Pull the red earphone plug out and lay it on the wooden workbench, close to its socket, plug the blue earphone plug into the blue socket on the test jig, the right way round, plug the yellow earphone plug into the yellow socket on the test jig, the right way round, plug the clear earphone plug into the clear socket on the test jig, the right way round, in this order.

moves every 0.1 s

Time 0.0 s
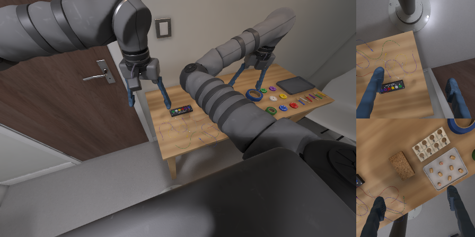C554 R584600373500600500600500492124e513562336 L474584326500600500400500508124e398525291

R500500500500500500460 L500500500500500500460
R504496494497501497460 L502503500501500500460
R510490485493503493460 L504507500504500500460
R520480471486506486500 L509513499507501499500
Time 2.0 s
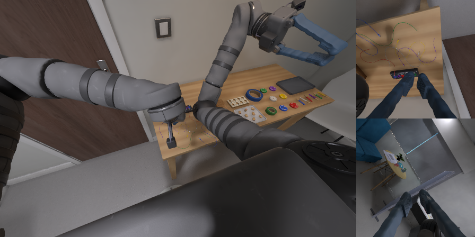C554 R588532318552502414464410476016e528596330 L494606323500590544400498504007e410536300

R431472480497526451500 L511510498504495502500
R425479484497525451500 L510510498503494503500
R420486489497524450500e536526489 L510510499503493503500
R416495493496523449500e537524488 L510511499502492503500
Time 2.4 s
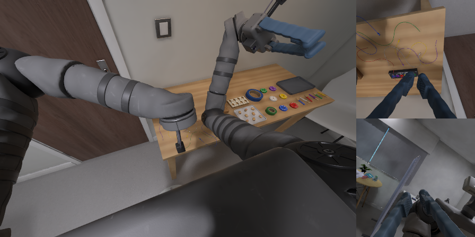C554 R566526313524480405420440493016e539605327 L497609323495588547400496497007e418536302

R413503498496523449500e539522489 L510511500501491502500e529498506
R412513503496522448500e543519489 L511512500500491502500e529497505
R412523508496521448500e546515491 L512512500499490502500e530496505
R414535513498520448500e548510493 L513513501499489501500e530500504
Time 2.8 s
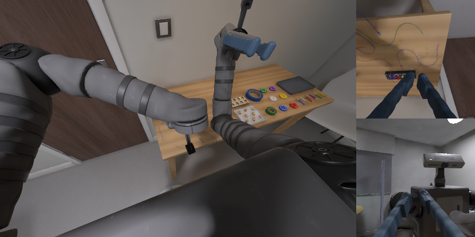C554 R539529313490473404401489513016e550611324 L500613323488588546401493487007e427535304

R418546516499519450500 L514514502498488500500
R426557519503517452500 L515515502497487499500
R435567521506515454500 L516516502495486499500
R445575524510513457500 L518517502494486498500
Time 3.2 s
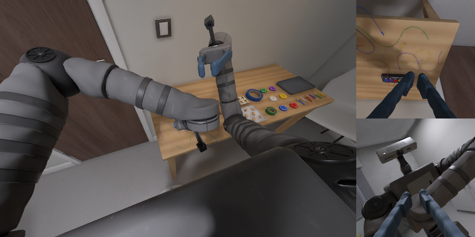C554 R516545319464487408412536529016e564612324 L505618324482589541404493474007e435537305

R456582527514512460500 L519518503494486496500
R467586530519511463500 L520518504494487495500
R477589534524509467500e543457518 L520517504494487494500
R486590538527508470500 L520517504493487494500
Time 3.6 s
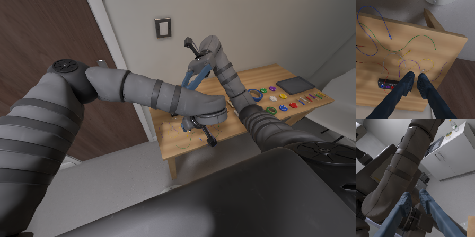C554 R505571327456519412433558546016e579601328 L511623325481593532408495460007e441544306

R493589543530507473500 L521517504493487494500
R499587548533507476500 L521517505493487493500
R503584554536507479500 L522517504493488493500
R505579560538507483500 L522516504493488493500e511528499
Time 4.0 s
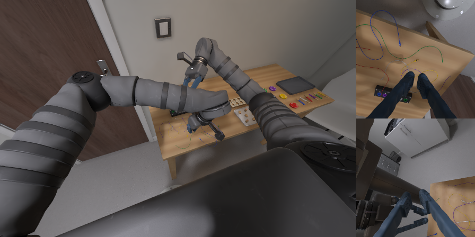C554 R504597342460557428452553569016e586589333 L517628326484596522414497448007e445551307

R505575565539507485500 L522516505493488493500
R505570571540507488500 L523517505493488492500
R504567575541507491500e500506497 L523519505493488492500
R502561574539507494500 L522523505493489492500
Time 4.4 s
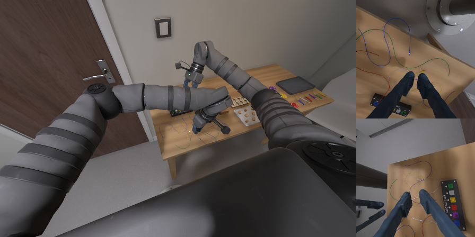C554 R505619363464584460462526589016e588586334 L524633328489599513422499438007e449559306

R501555567535506497500 L519527504494491494500
R500548551527505498500 L515531503496493495500
R500542531 L509535502498496497500
R500535515509502500500 L504534501
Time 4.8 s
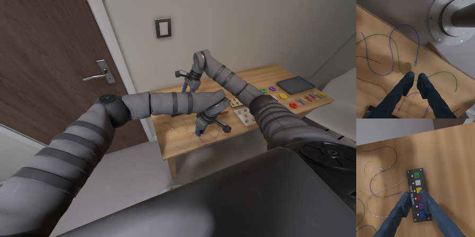C554 R505634378465593485466502594016e587591332 L529643329493599507426500432007e453567305

R500528505 L501529500
R501518502 L501520500
hold
R500504500 L500505500
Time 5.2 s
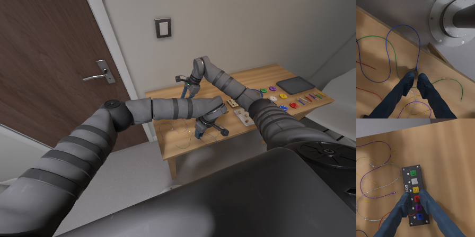C554 R506640379465593488467500594016e587594330 L529649329493599507427500432007e453572304

hold
hold
hold
R498506500
R497512500
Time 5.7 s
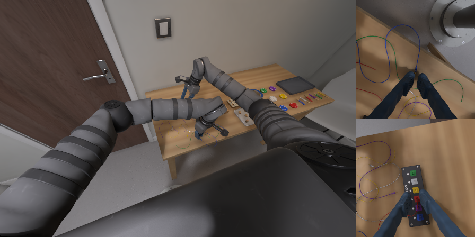C554 R505641379465593488467500594016e587595330 L529649329493599508427500432007e453572304

R497516500
R498517500
R499513500
R499510500
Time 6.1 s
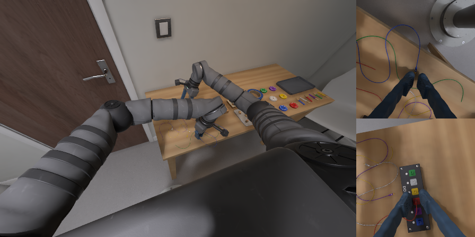C554 R505645379465593488467500594016e586597329 L529649329493599508426500432007e453572303

R500506500
hold
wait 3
R500500500500500500484
hold
